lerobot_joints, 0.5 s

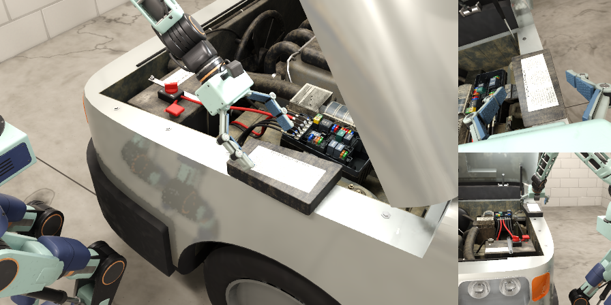R joints 5 43 -47 112 108 -12 125, 366 -520 135, -1 -78 -63, -100 2 0, 138. Torso joints 314. Camera -238 -823 738, 61 41 -68, 57 -82 2
{"j1.pos": 5.3, "j2.pos": 42.7, "j3.pos": -46.5, "j4.pos": 111.7, "j5.pos": 108.3, "j6.pos": -11.9, "j7.pos": 124.7, "grip.pos": 100, "t1.pos": 313.7}

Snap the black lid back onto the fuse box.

{"j1.pos": 5.0, "j2.pos": 51.7, "j3.pos": -50.9, "j4.pos": 109.0, "j5.pos": 106.1, "j6.pos": -4.9, "j7.pos": 132.0, "grip.pos": 100, "t1.pos": 313.7}
